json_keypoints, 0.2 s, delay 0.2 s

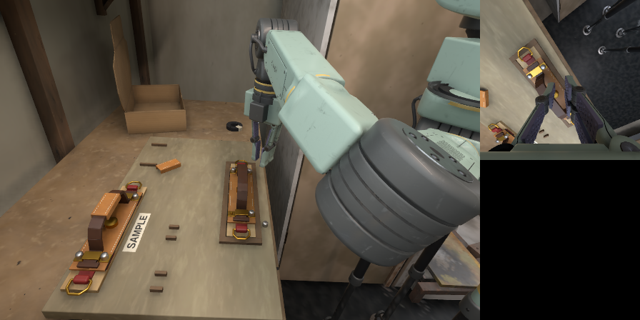R 518 -163 121, 0 0 -100, -71 70 0, 17. Base. Camera 684 340 436, -19 -82 -53, -98 19 6
{"arm": {"points": [518.1, -162.8, 241.3, 531.2, -176.3, 121.4, 504.9, -150.4, 121.3]}, "base": [0.0, 0.0, 0.000]}

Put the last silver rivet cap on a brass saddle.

{"arm": {"points": [525.8, -78.0, 244.8, 534.9, -94.2, 124.8, 517.2, -61.7, 124.8]}, "base": [0.1, 0.0, 0.000]}
